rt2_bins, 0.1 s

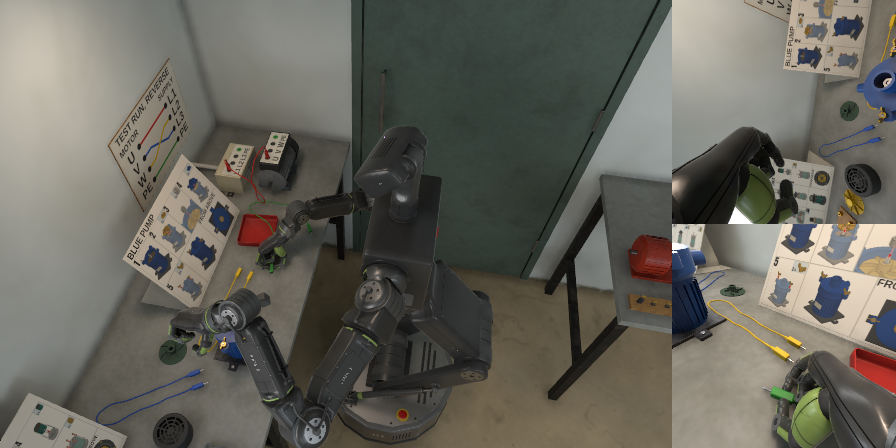R 429 -31 796, -14 47 -87, 97 23 -3, 0, tips 18 37 105, 19 60 106, 7 44 66, -9 40 58, -21 40 53. L 442 418 1171, 28 50 -82, -87 49 0, 8, tips 17 -30 106, 18 -64 108, 6 -43 75, -10 -40 66, -21 -39 60. Base. Camera -5 792 2220, 15 -59 -80, -98 -21 -3

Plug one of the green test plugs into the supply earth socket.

0 128 128 129 128 128 128 255 128 128 128 128 128 128 128 129 127 127 129 127 128 129 127 128 128 128 128 128 128 234 128 128 128 128 128 128 128 128 128 128 128 128 128 128 128 128 128 128
